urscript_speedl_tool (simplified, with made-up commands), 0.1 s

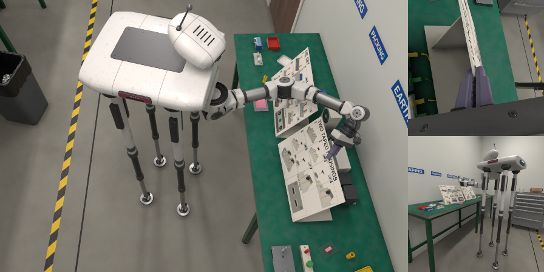R 600 1313 685, -40 75 -53, -87 -50 -5, 3. Base. Camera 2375, 3 86 51, 100 -3 0

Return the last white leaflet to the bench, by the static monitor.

speedl(in_tool([0.000, 0.000, 0.000, 0.00, 0.00, 0.00]), a=5)
rq_move(195)
set_base([0.000, 0.000, 0.00])
